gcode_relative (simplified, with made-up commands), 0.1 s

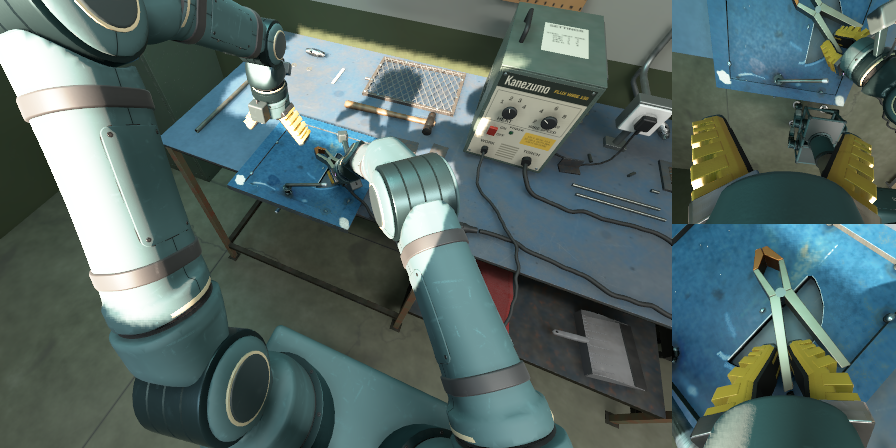R 642 272 895, 36 44 -82, 77 -63 0, 7. L 524 371 1104, 0 0 -100, 0 -100 0, 87. Camera 75 29 1570, 50 23 -83, 41 -91 0

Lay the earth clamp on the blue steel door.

T1 G91 G1 X0.0 Y0.0 Z0.0 A0.0 B0.0 C0.0 S1.5
